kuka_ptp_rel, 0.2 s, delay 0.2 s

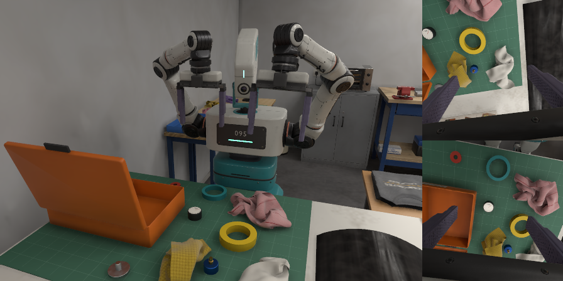R joints 157 14 -118 72 -28 106 -129, 363 -85 334, 0 0 -100, 0 100 0, 128. L joints 152 20 -122 61 -44 101 -150, 487 175 357, 24 -4 -97, 7 100 -3, 128. Torso joints 347. Base. Camera 1294 264 629, -89 -30 -34, -32 95 -1

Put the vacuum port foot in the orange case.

R: PTP_REL {A1 0.05, A2 -0.02, A3 0.03, A4 -0.21, A5 0.02, A6 0.19, A7 -0.06}
L: PTP_REL {A1 -2.62, A2 -1.59, A3 0.27, A4 -0.90, A5 -2.54, A6 -6.74, A7 -0.89}
SET_torso({t1 -1.1})
